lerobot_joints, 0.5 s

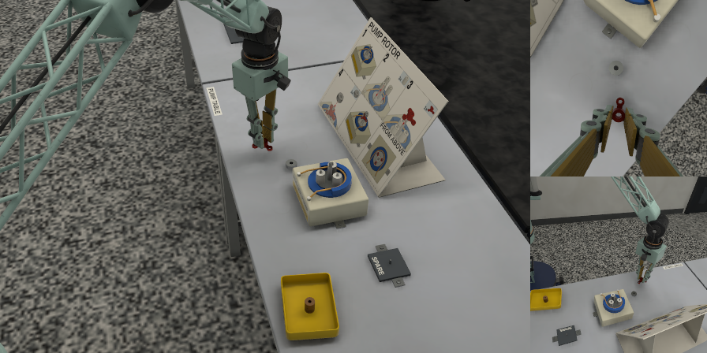R joints -47 63 70 0 47 -73, 697 716 69, 0 1 -100, -86 -51 -1, 23. Torso joints 207. Camera 437 -581 1140, 14 72 -68, 97 -22 -3
{"j1.pos": -47.0, "j2.pos": 62.9, "j3.pos": 69.6, "j4.pos": 0.1, "j5.pos": 47.1, "j6.pos": -73.5, "grip.pos": 13, "t1.pos": 207.3}

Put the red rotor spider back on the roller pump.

{"j1.pos": -44.1, "j2.pos": 56.2, "j3.pos": 71.4, "j4.pos": 0.2, "j5.pos": 52.5, "j6.pos": -76.4, "grip.pos": 0, "t1.pos": 207.3}
